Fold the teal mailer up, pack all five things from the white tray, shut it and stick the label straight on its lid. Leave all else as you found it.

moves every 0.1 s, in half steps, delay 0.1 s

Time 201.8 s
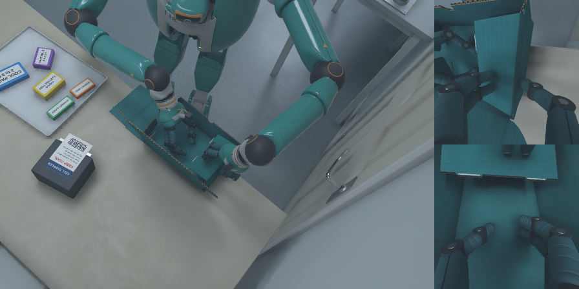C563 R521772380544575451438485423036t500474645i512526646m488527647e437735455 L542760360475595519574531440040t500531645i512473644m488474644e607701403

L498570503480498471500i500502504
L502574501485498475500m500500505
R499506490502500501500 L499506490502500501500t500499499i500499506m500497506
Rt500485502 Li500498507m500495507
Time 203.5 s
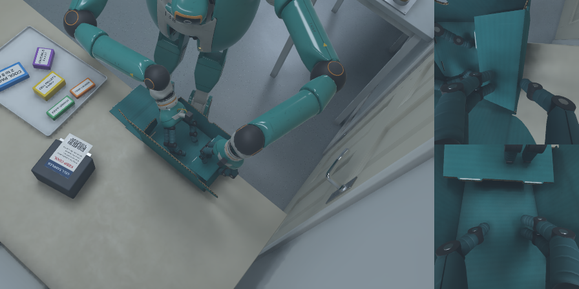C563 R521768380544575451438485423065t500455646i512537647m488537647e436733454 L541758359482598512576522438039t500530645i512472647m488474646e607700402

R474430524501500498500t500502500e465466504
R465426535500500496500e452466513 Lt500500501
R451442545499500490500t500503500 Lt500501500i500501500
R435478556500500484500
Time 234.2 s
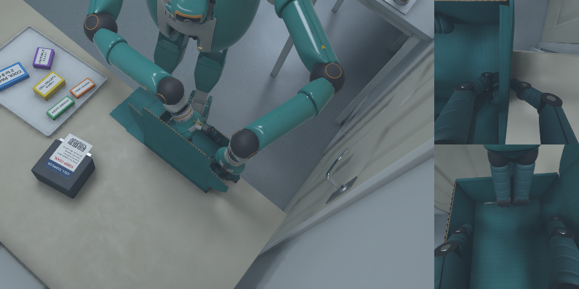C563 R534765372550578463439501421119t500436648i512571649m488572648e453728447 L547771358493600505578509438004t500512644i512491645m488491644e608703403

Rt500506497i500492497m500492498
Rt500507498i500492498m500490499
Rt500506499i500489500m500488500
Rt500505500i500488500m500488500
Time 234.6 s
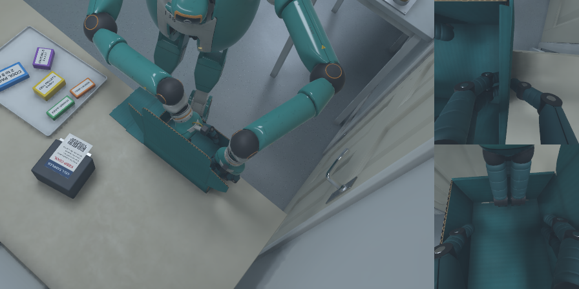C563 R533766371548579462438500421104t500441646i512563647m488562646e453728447 L547771358493600505578509438004t500512644i512491645m488491644e608703403

Rt500505500i500490500m500495500
Rt500504500i500495500m500495500
Rt500497500i500498500m500496500
Rt500508501i500490500m500487500
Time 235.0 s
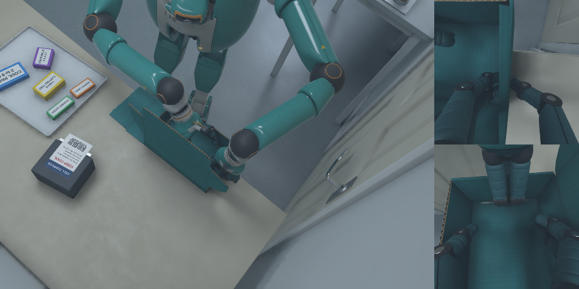C563 R533766371548579462438500421089t500446646i512552647m488553646e453728447 L547771358493600505578509438004t500512644i512491645m488491644e608703403

Rt500502500i500499500m500499500
Rt500507500i500494500m500496500
Rt500499499i500504500m500505500
hold
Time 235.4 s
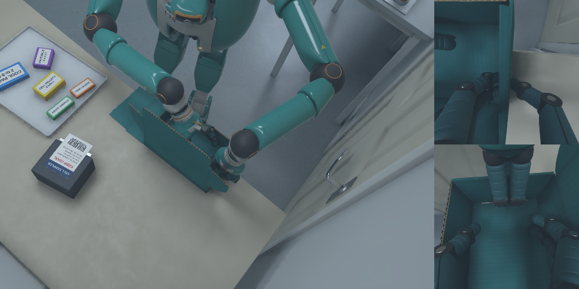C563 R533766371548579462438500421080t500450646i512547647m488547647e453728447 L547771358493600505578509438004t500512644i512491645m488491644e608703403

hold
hold
R500486500497500493500
R500470500489500487500
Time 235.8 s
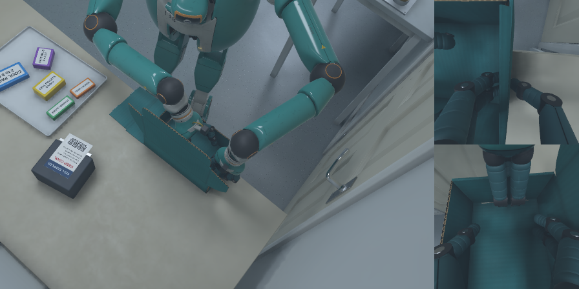C563 R534764371550577461438500421085t500448645i512551647m488550647e452729447 L547771358493600505578509438004t500512644i512491645m488491644e608703403

R498468499486500484500
R501472498486500484500e474512512
R509478494483498482500
R513484489476496481500
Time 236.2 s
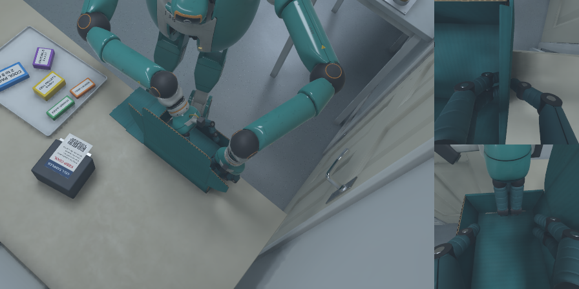C563 R534758371559565453439499421085t500448645i512551647m488550647e447732450 L547771358493600505578509438004t500512644i512491645m488491644e608703403

R514486488473496479500
R516486486473494479500
R518486485472494481500
R522488483474496482500
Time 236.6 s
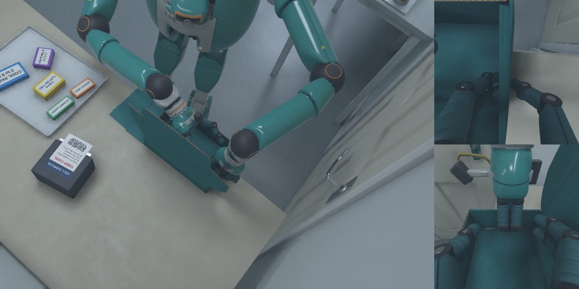C563 R538754368570545444441492420085t500448645i512551647m488550647e447739454 L547771358493600505578509438004t500512644i512491645m488491644e608703403

R527494479482498484500
R530500474490500489500
R533504473493500493500
R530506474496500495500
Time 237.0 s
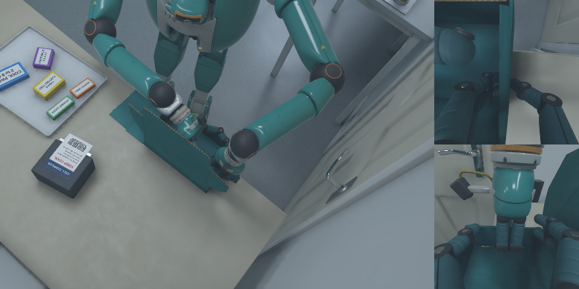C563 R545753362574532441441489420085t500448645i512551647m488550647e453740453 L547771358493600505578509438004t500512644i512491645m488491644e608703403

R517510484 Lt500487494i500514493m500515492
R506512494
R500514500
R500512500
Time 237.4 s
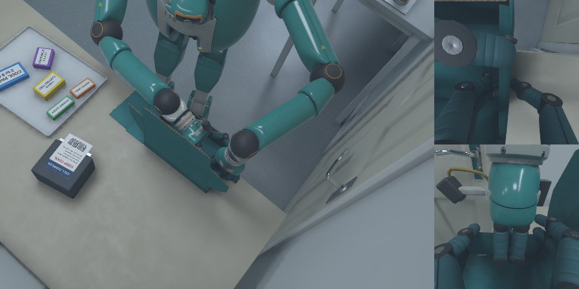C563 R547755360574531441441489420085t500449645i512551647m488550647e456740453 L547771358493600505578509438004t500512644i512491645m488491644e608703403

R500512500
R500514500t500499500
R500518500
R500520500
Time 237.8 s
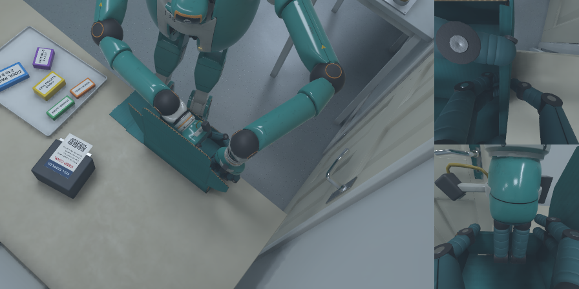C563 R547755360575530440440490420085t500449645i512551647m488551646e456740453 L547771358493600505578509438004t500512644i512491645m488491644e608703403

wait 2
Rt500497500
Rt500497501
R498520499500500504500
hold
Rt500497500 Lt500488496i500513494m500514493
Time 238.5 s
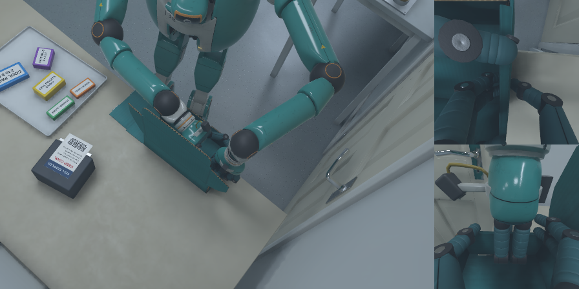C563 R547755361575529440440490420085t500449646i512551647m488551646e456741453 L547771358493600505578509438004t500512643i512491644m488492644e608703403

Lt500490497i500511495m500512494
Rt500496500m500499501 Lt500492498i500510496m500511495
Lt500493498i500509496m500510495
Li500508497
Rt500496499 Li500507497m500509496
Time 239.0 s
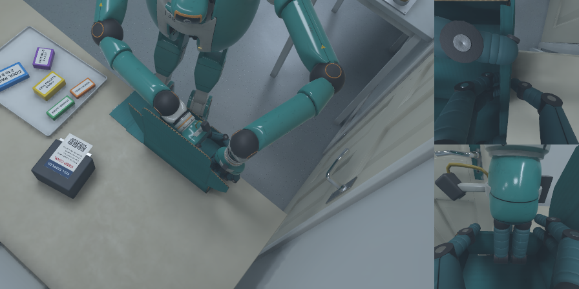C563 R547755361575529440440490420085t500449646i512551647m488551647e456741453 L547771358493600505578509438004t500513644i512491644m488492644e608703403

Lt500493497m500508496
hold
Li500506497
hold
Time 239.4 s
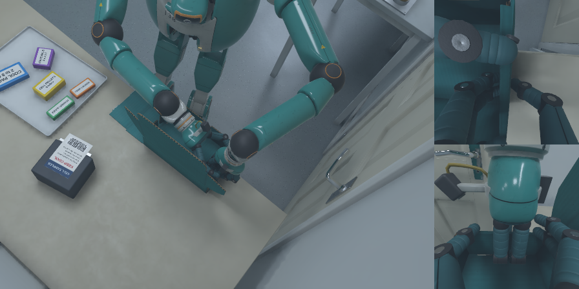C563 R547755360575529440440490420086t500448645i512551647m488551647e456741453 L547771358493600505578509438005t500513644i512491644m488492644e608703403

hold
Rm500500499 Lt500494499m500507497
R500522500 Li500506498
R500524500 Lt500494498
R500524500 Lt500492498i500507498m500508497
R500524500m500501500
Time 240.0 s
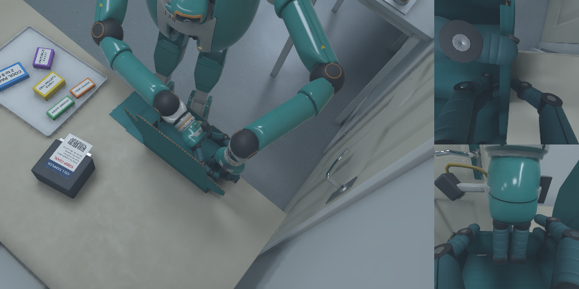C563 R547756360575529440440490420086t500448645i512551647m488550646e456741453 L547771358493600505578509438005t500513645i512491644m488491644e608703403

hold
R500524500
hold
Rm500500501
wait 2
R500518500
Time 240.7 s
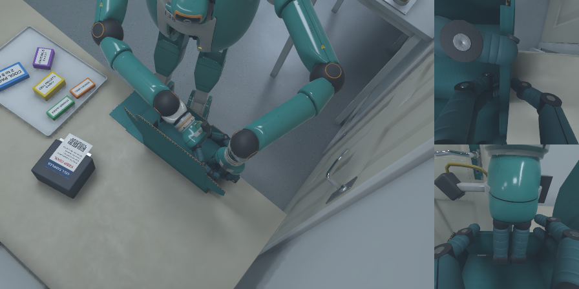C563 R547756360575529440440490420086t500448645i512551647m488551647e456741453 L547771358493600505578509438005t500513645i512491645m488491644e608703403

R500512500
R500506500t500496500e495494497
R500500500
R500494500
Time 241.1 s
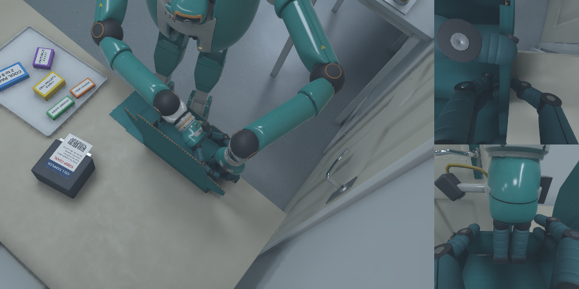C563 R547755360574530440440489420086t500447645i512551647m488551647e456740452 L547771358493600505578509438005t500513645i512491645m488491644e608703403

R496486502
R486486512t500499500
R470492522t500502500
R456498534500498500500t500503500
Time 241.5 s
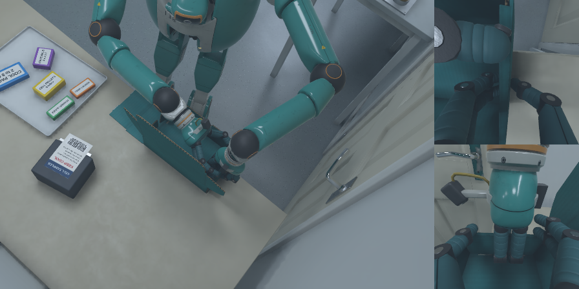C563 R545753362574531440441488420089t500445645i512551647m488551647e451741454 L547771358493600505578509438005t500513645i512491645m488491644e608703403

R445500544 Lt500492496
R440500548
R439496550502498501500
R438496551e431504540
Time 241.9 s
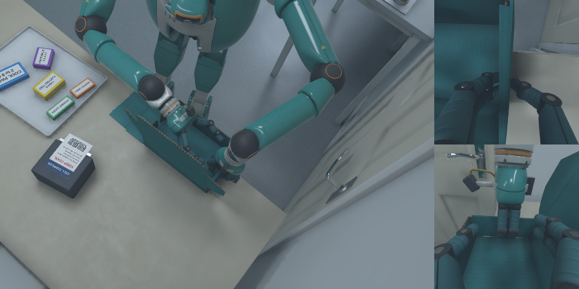C563 R532752372574531441441488420087t500447645i512551647m488551647e438745462 L547771358493600505578509438005t500513645i512491645m488491644e608703403

R436496555502500501500e431502544
R435496556503500502500e435502549
R436496555e437498550
R436500555506500501500
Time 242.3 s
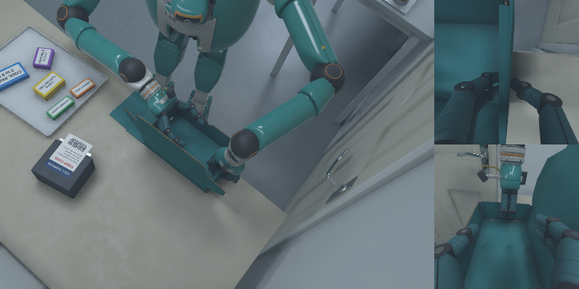C563 R518750384574533441441488420087t500447645i512551647m488551647e423746473 L547771358493600505578509438005t500513644i512491645m488491644e608703403

R436502555511502502500
R438500556513502501500
R439504554513504501500
R440512552513504501500
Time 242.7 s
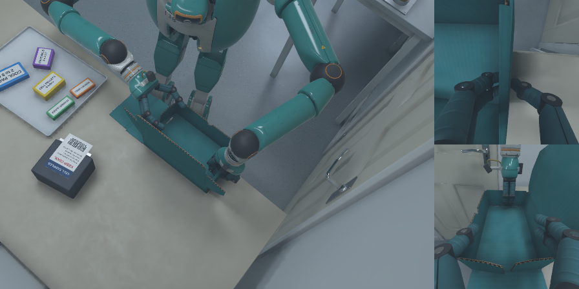C563 R503750397572539442440494420087t500447645i512551647m488551647e410743485 L547771358493600505578509438005t500513644i512491645m488491644e608703403

R444520546512504500500
R462540524508502498500
R479558504
R491564492499500497500
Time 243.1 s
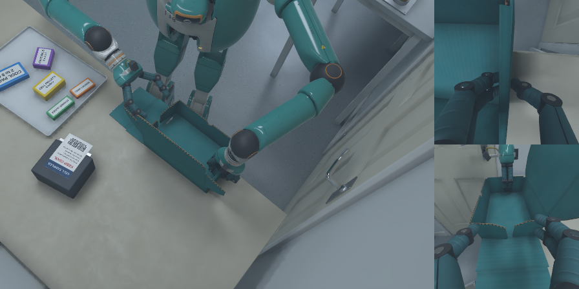C563 R493757404571542444438500422087t500447645i512551647m488551647e405743495 L547771358493600505578509438005t500513644i512491645m488491644e608703403

R495558490
R498536492498500499500
hold
hold
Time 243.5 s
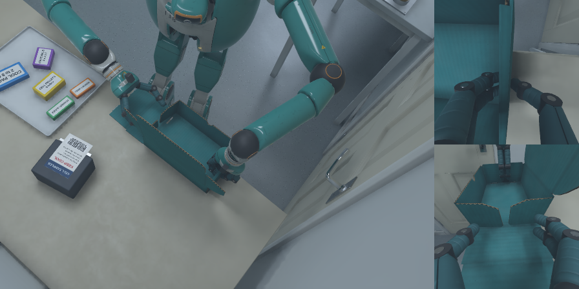C563 R492766403572541443438500422087t500447645i512551647m488551647e407746496 L547771358493600505578509438005t500513644i512491645m488491644e608703403

hold
Rt500498500i500503500m500503500 Lt500491497m500507498
Rt500484499i500516499m500516499
Rt500470493i500532493m500530493
Rt500458483i500544484m500543485
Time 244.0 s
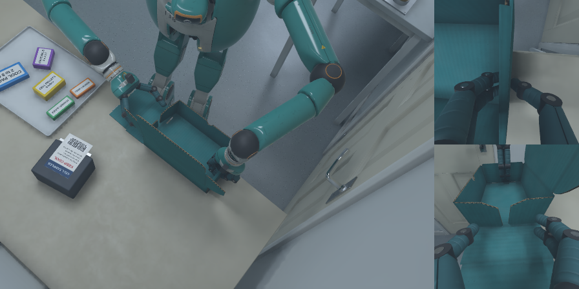C563 R492766403571541443438500422103t500439645i512559647m488559647e407746496 L548771358493600505578509438005t500513645i512491645m488491645e608703403

Rt500465482m500538482
Ri500521488
Ri500511493
Rt500492494
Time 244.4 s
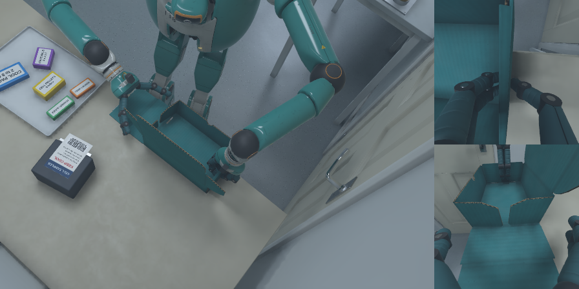C563 R492766403571541443438500422126t500403631i512598631m488600630e407746496 L548771358493600505578509438005t500513645i512491645m488491645e608703403

Rt500497497i500503498
R506502494
R518504485499500497500t500500499
R527504479
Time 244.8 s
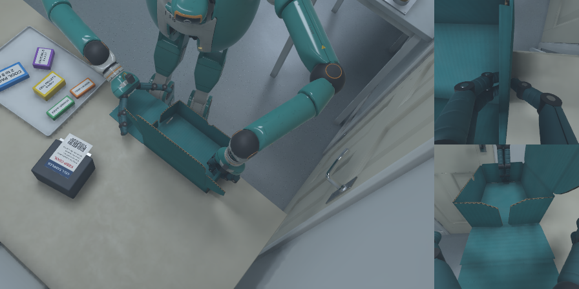C563 R493767402571541443438500422126t500398626i512602629m488601629e408747495 L548771358493600505578509438005t500513645i512491645m488491645e608703403

R529506476498500499500
R525506478
R521504485
R516502489
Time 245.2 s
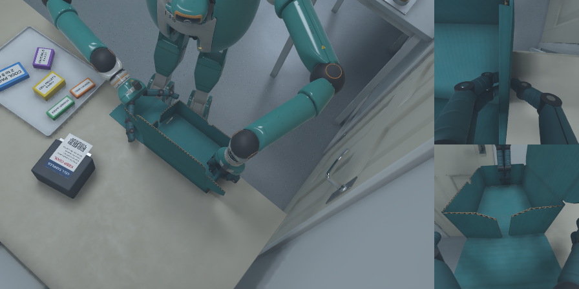C563 R499768397572539443438500422126t500398626i512602629m488601629e413749490 L548771358493600505578509438005t500513645i512491645m488491645e608703403

R513500489
R512500488
R512502488 Lt500491496i500506498m500507497
R510500492
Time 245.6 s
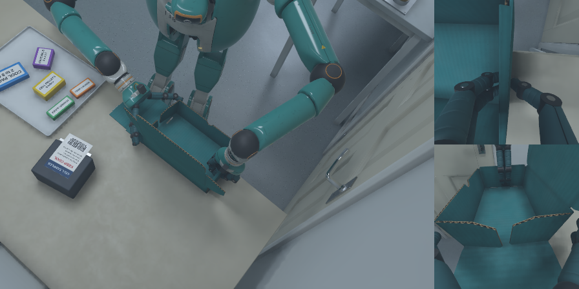C563 R502768395572539443438500422126t500398626i512602629m488601629e415750487 L548771358493600505578509438005t500513645i512491645m488491645e608703403

R505500496
hold
hold
Rt500504504i500495503m500495503
Rt500511510i500487508m500494504
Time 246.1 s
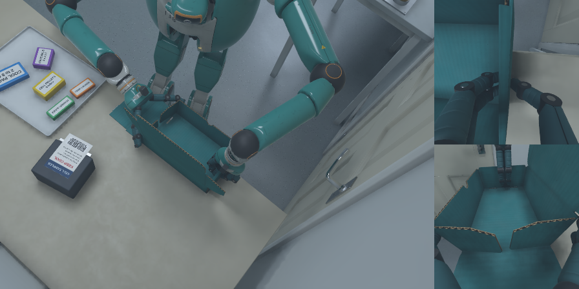C563 R503768394572539443438500422126t500398626i512602629m488601629e416750487 L548771358493600505578509438005t500512644i512491645m488491645e608703403

Rm500494503
Rt500506505i500495503m500494503
Rt500501500i500502499m500495503
Rt500506504i500498501m500498501
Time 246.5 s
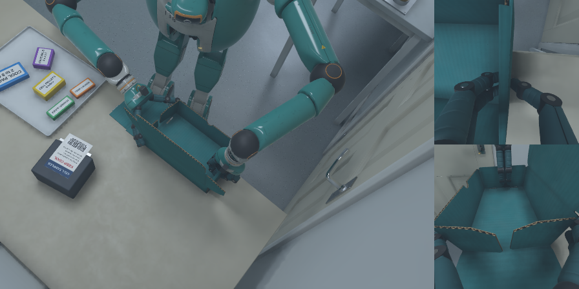C563 R503768394572539443438500422126t500406633i512593634m488593634e416750487 L548771358493600505578509438005t500512644i512491645m488491645e608703403

Rt500513508i500491505m500494504
Rt500521511i500484508m500488506
Rt500522511i500482509m500486507
Rt500516508
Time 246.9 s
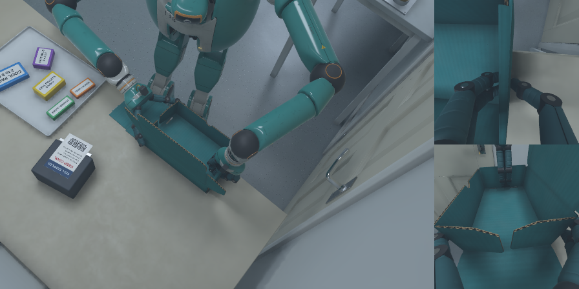C563 R503768394572539443438500421126t500415638i512588637m488586638e416750487 L548771358493600505578509438005t500513644i512491645m488491645e608703403

R502502497500502500500t500507504i500494503m500495502
Rt500503502i500497502m500498501
Rt500500501i500500501m500501500
Rt500499500i500501500
Rt500499499i500501499m500501499
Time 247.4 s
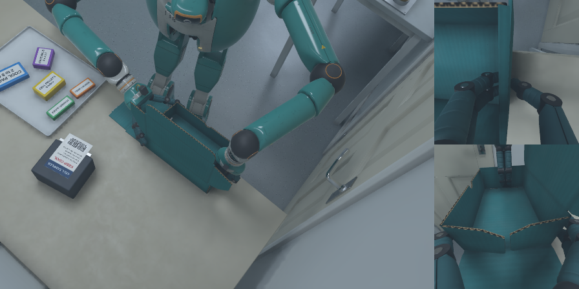C563 R503768394572539443438500422126t500414638i512587638m488586638e416750487 L548771358493600505578509438005t500513644i512491645m488491645e608703403

R501502498t500499499i500501499m500501499
Rt500501501i500499501
Rt500501501m500502499
Ri500497502
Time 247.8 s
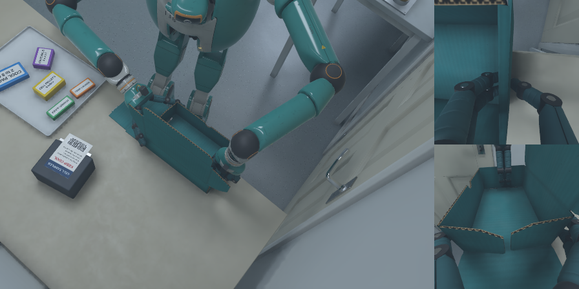C563 R503768394572539443438500422126t500412637i512590636m488587637e416751487 L548771358493600505578509438005t500513644i512491645m488491645e608703403

Ri500497501m500502499 Lt500494498i500504499m500504499
R501504498t500501501i500498501 Lt500499500i500501500m500501500
Lt500501500i500499500m500499500
Ri500499501
R500502500m500501500
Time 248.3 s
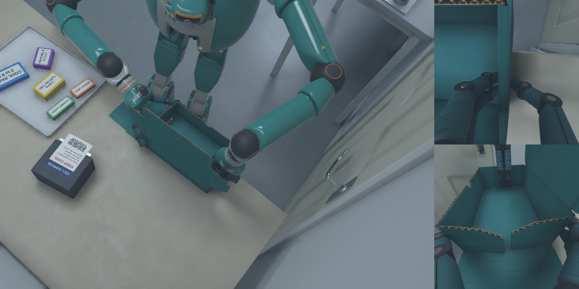C563 R503768394572539443438500422126t500411637i512590636m488589637e416751487 L548772358493600505578509438007t500514645i512490646m488490645e608703403

L500504500
Ri500498501 L500504500
Lm500501500
Lt500498500i500502500
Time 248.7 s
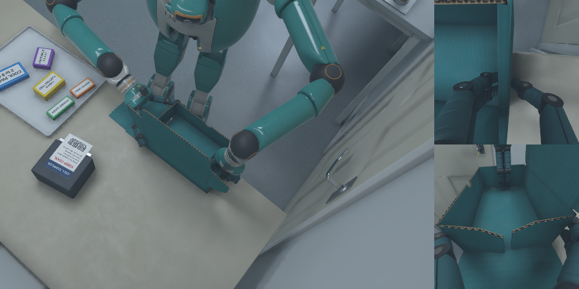C563 R503768394572539443438500422126t500411637i512590636m488590636e416751487 L548772358493600505578509438008t500514645i512489645m488489645e608703403

Lt500498499m500502499
Li500502499m500502499
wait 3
L500500500t500500499i500500499m500500499
L500498500i500499500
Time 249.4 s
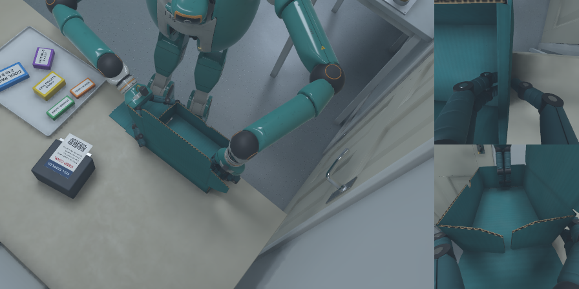C563 R503768394572539443438500422126t500411637i512590636m488590636e416751487 L548772358493600506578509438007t500514644i512490645m488490645e608703403

L500496500m500499500
L500494500t500499500
Lt500499500
L501496498
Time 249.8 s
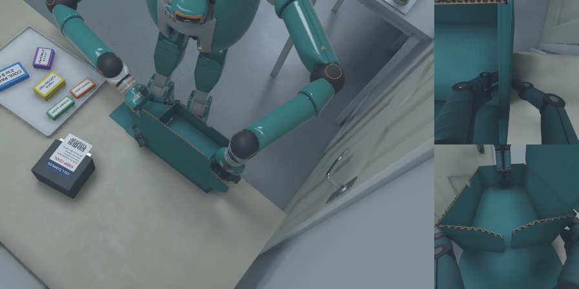C563 R503768394572539443438500422126t500411637i512590636m488590636e416751487 L548771358493600506578509438010t500515644i512488645m488488645e608703403

Lt500499500
hold
Li500501499
hold
Lm500502500
hold
L500500500498500499500t500504500i500496500m500496500
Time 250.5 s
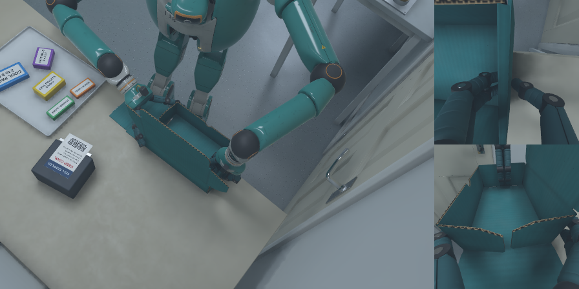C563 R503768394572539442437500422126t500411637i512590636m488590636e416751487 L548771358493600506578509438011t500515645i512487645m488488645e608703403

L501496498496502495500t500515501i500484501m500484501
L502492497494504491500t500525501i500474501m500476501
L501490498492512490500t500527499i500473500m500474500
Rt500498498i500499501 L501492498490520489500t500515499i500476498
